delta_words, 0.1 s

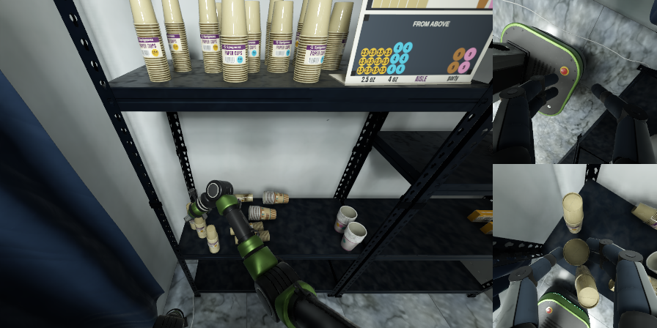R -213 682 508, -29 87 39, 78 -2 62, 32, tips 0 -23 145, 12 25 146, -12 26 146. L -230 900 122, 3 97 -25, -34 24 91, 49, tips 0 34 146, 12 -32 146, -12 -33 146. Base. Head 0 38. Camera 1436, 0 62 79, 100 0 0

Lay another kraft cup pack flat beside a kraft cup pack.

R left 5 down 5 near 21 tipnear 1 ccw 11 close 15t500514496i500488497m500488497 L right 0 open 1t500499500i500500500m500500500
